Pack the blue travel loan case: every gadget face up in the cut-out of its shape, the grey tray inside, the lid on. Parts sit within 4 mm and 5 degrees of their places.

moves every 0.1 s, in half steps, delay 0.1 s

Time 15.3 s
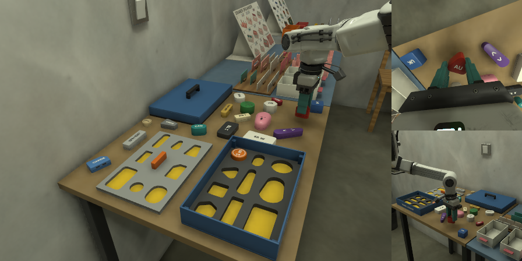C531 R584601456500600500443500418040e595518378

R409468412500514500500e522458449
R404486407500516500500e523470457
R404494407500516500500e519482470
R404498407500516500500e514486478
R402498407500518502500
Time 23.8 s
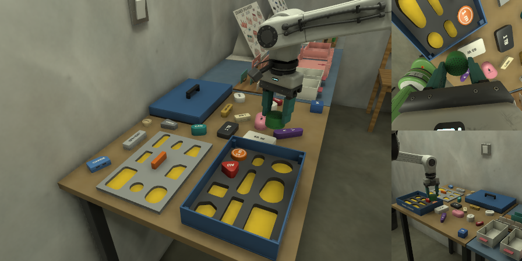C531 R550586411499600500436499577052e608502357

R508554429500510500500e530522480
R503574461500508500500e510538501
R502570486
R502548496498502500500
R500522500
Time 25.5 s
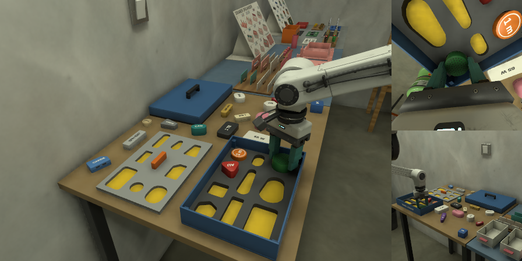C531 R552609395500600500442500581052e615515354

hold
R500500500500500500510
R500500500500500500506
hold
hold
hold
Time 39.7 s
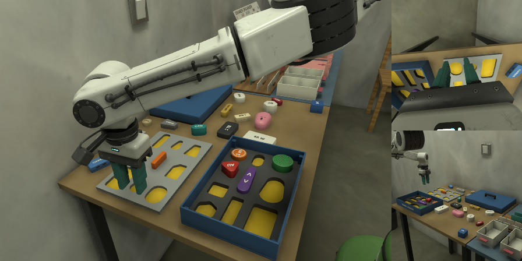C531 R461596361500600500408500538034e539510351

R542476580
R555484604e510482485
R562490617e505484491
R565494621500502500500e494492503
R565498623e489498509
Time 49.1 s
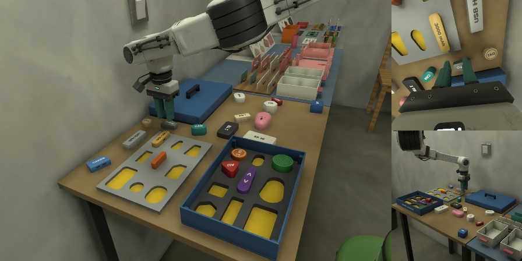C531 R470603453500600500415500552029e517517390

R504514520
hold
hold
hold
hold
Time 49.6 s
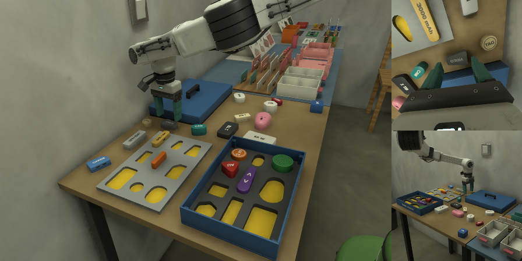C531 R471606459500600500416500555068e517519395

hold
R500516500
R500530500
R500534500
R500528500500498500480
R500518500e501502508
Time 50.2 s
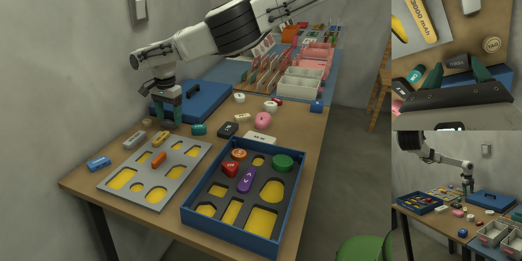C531 R471611459500600500416500555068e517522397

R500506500
hold
hold
hold
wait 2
R502486498500498500490
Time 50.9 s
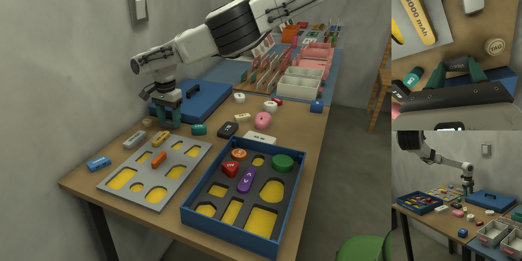C531 R471613459500600500416500554054e517522398

R503472496500494500500
R507458487500482500500
R513452476500468500500
R521454459500452500500
R530462446500440498500e516482432
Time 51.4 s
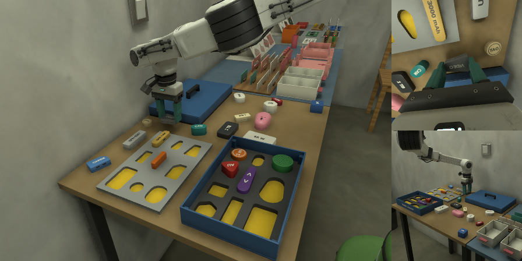C531 R473605456499600500409499542054e517518392

R533474438500434498500e522488429
R534484433500432498500e530494428
R536494431500432498500e536502429
R538500433500432500500e540506433
R536504433500432500500e543510436
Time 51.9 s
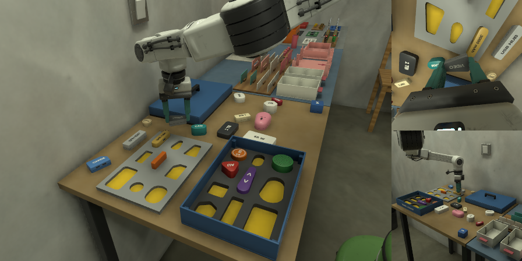C531 R481599439500600500401500483054e524516373

R534506433500432498500e545510440
R533512438500432498500
R530516446500432500500
R523522459500438500500
R515526470500448500500
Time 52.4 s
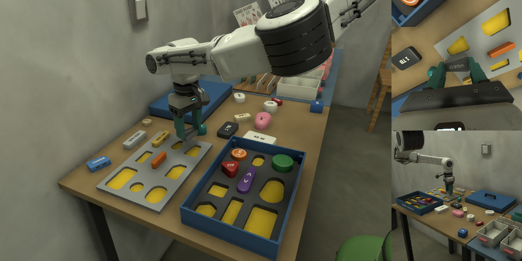C531 R490602423500600500431500428054e537520358

R508524485500464498500
R505518493500480500500
R502510498500492500500
hold
hold
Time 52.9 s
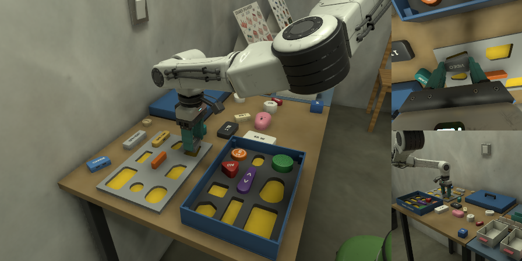C531 R493607418500600500455500411054e542525356

hold
R500506500e496496502
R500512500
R500516500
R500518500
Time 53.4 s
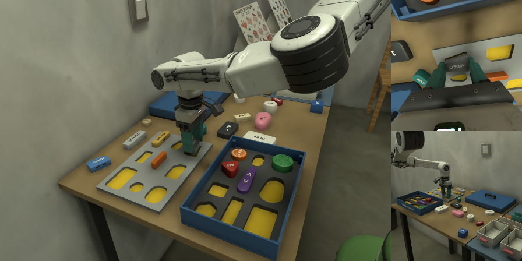C531 R493609418500600500455500411054e541525356

R500514500
R502510500
hold
hold
hold
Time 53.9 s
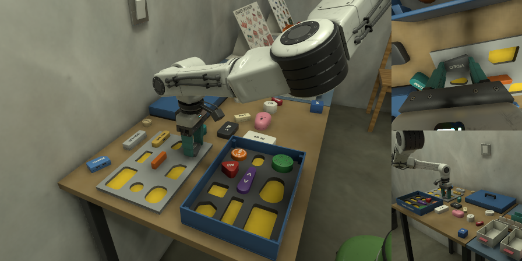C531 R493612418500600500455500411054e542527357

R500500502500500500510
R500500502500500500506
hold
hold
hold
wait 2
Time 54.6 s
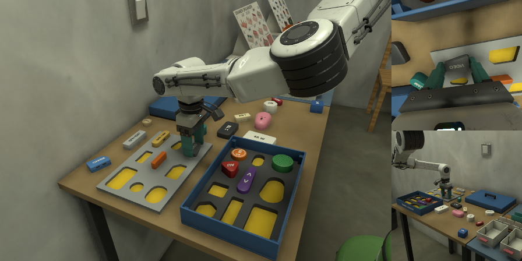C531 R493612418500600500455500411060e542527357

hold
R500472502
R501446510500494500500
R507446543500470500500
R512464581500448500479e467506540
R517488607498436500500e459522563
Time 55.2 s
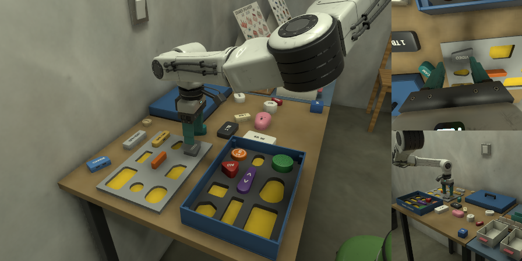C531 R494603425500600501468500405060e540525357

R517504609498438500500e463534575
R514516583500460500500e477532561
R508520549502484500500
R505514522
hold
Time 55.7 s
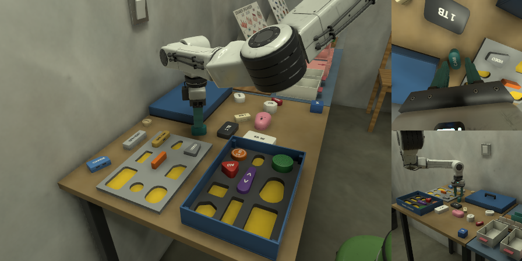C531 R497605446500600500504500400039e532531372

R500500500500500500500
hold
R500502500
R500512500
R500522500
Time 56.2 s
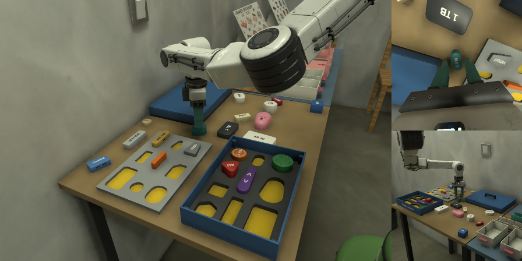C531 R497606446500600500504500400039e532532373

R500526500
R500522500500500500480
R500514500
R500506500
hold
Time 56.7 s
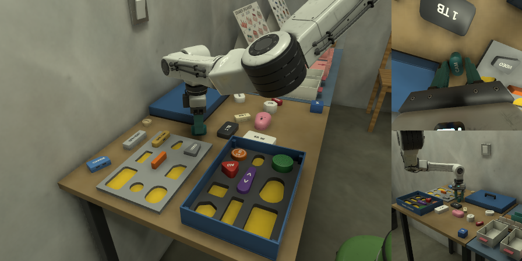C531 R497612446500600500504500400039e534535374

hold
hold
hold
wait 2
R504472498500498500490
R511442489500494500500e497474476
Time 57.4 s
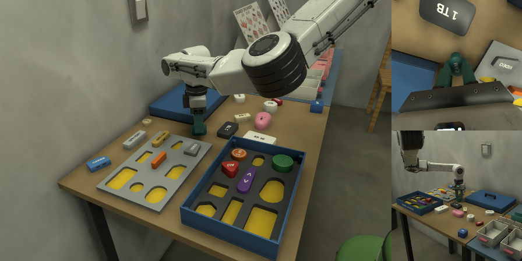C531 R497612446500600500504500400026e534535374

R532422464500480500500e512470450
R555418439500466500500e537476425
R575434419500454498500e566490412
R588458407500446498500e592502408
R593480400500442498500e612508410
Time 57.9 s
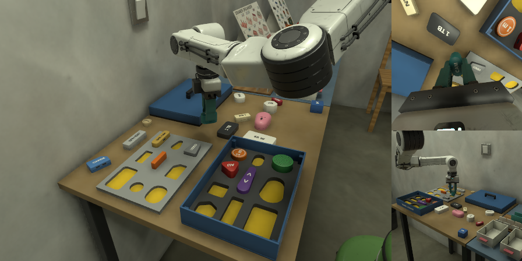C531 R507594434499600500527500404026e541529359

R595492398500442498500e627510416
R593500398500444498500e638508425
R589508405500444498500e644504439
R568532427500444498500
R543556455500448498500
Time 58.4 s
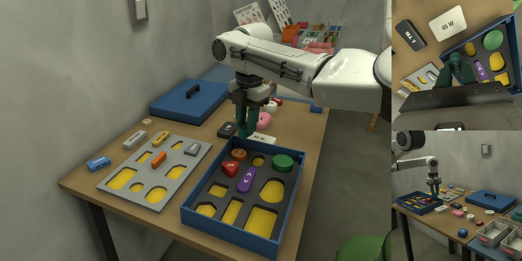C531 R532592408500600500572501430026e576531338

R519560478498464498500
R507548493498480500500
R502528500500490500500
hold
hold
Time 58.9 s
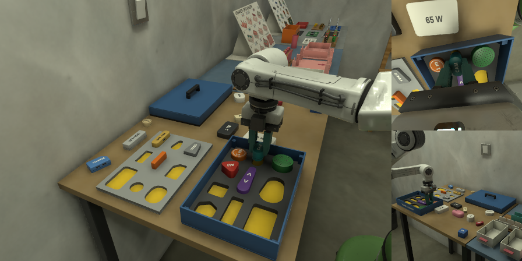C531 R537604402500600500589500454026e590538338

hold
R500508500
R500516500
R500520500
R500522500
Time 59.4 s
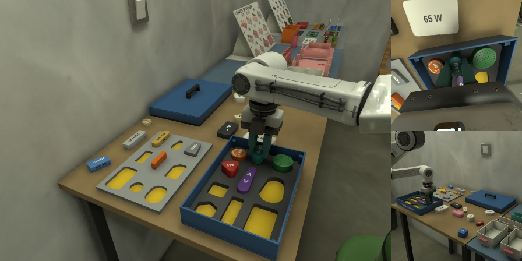C531 R538607402501600500589499454026e591539339

R500518500
R500512500
hold
hold
hold
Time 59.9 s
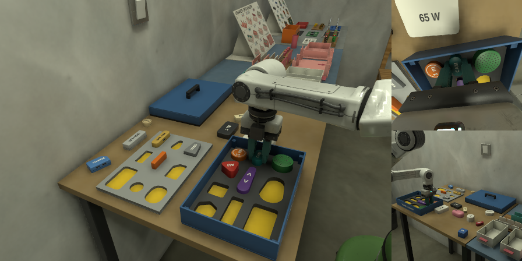C531 R537610402501600500589500454026e591540340

R500500500500500500510
R500500500500500500506
hold
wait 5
R500476500
R502450504500504500500
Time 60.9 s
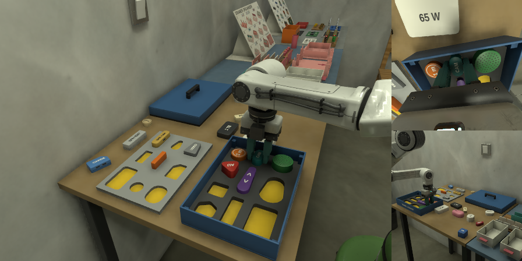C531 R537610402501600500589500454032e591540340

R507432521500512500500
R514432547500522500524
R522454580500538500500e425498517
R531480605500548500500e404514538
R534496617500554500500
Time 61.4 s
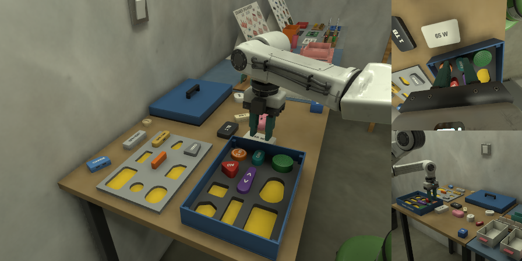C531 R540596411500600500580500440032e582537340

R536498619500556500500
R538500618500556500500
R541500620500554500500
R542500618500554500500
R544502618500554500500
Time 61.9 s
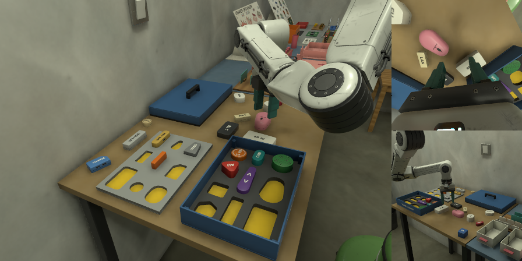C531 R550595443500600499540499408056e554546361

R544508616502556500500e437522628
R544512614502554500500e443512630
R540522602502550500500e442492622
R535532587502542500500e456488602
R521536556502528500500
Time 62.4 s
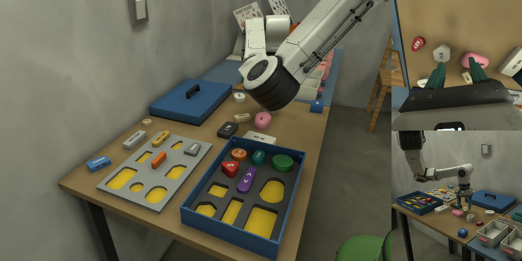C531 R561598473500600499491499400056e537551395

R509532527502516500500
R501520508
hold
hold
R500498500500500500500
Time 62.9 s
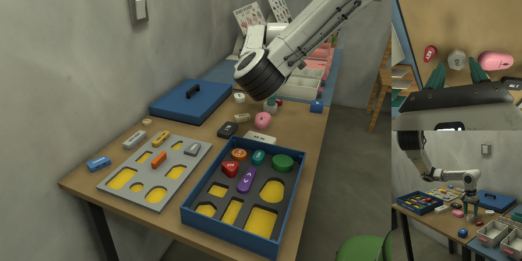C531 R564605481500600500477500403056e534551404

hold
R500502500
R500512498
R500524498
R500526500
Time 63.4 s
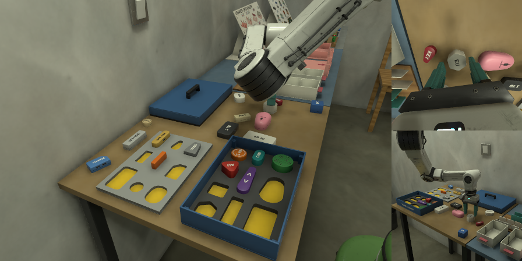C531 R564606481500600500477500403056e535551404

R500522500500502500480
R500512500
R500506500
hold
hold
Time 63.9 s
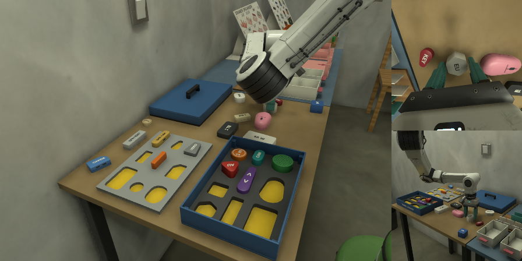C531 R564611481500600500476500403049e536552403

hold
hold
hold
R497474494500500500490
R492448485
R477432456500502500500
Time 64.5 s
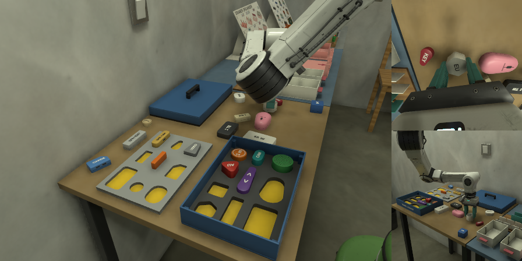C531 R563607480500600500476500403043e535552403

R461430426500506500500e475446424
R448446401500512500500
R443468390498516500500
R440484386498518498500
R438492385500522498500
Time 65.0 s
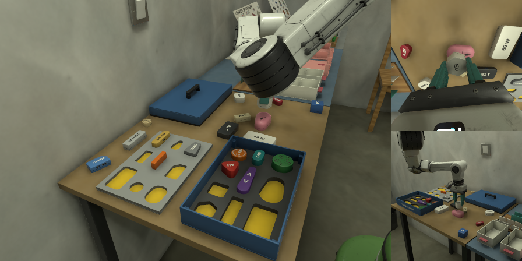C531 R551594457500600500467500406043e532538380

R438496383500524500500e540414376
R440498382500524500500e547412392
R440500384498524500500e553416403
R438500385498524500500
R438498385500524500500
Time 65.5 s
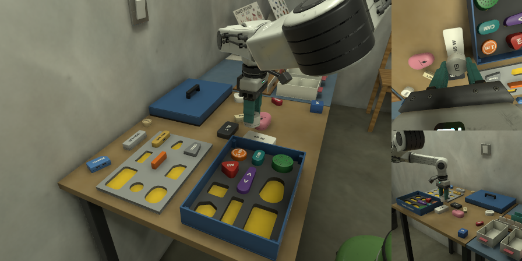C531 R535593426500600499447500415043e544516349

R438498383500524500500
R438500383500524500500
R438500385500524500500
R438500385500524502500e545462470
R438500385500524502500e534468480
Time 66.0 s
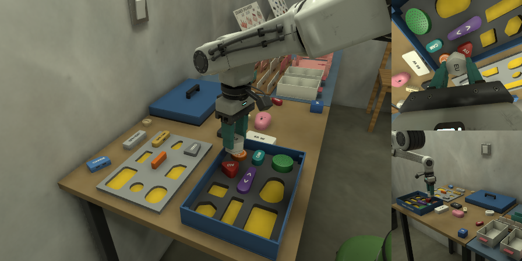C531 R518593395501600500430500429043e559500334

R438504385500524502500
R440512386498522500500
R445524396498518500500
R453534413500514502500e502524502
R469538443500510502500
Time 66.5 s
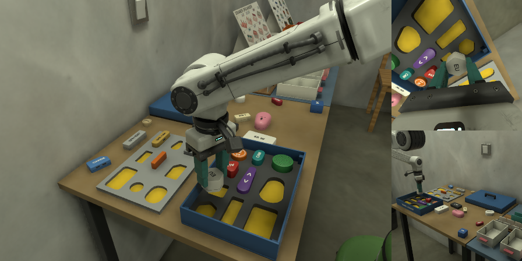C531 R503597365501600500418500443043e566498331

R485534472
R495522493
hold
hold
hold
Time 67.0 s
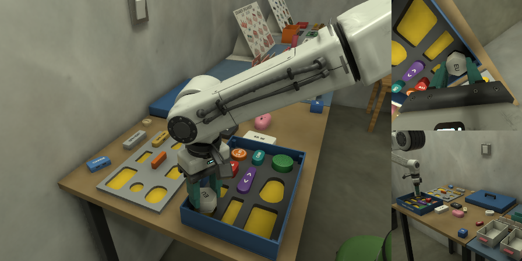C531 R500603359500600500416500446043e566503331

R500508502
R500516502500502500500
R500522500
R500522500
R500518500
R500512500
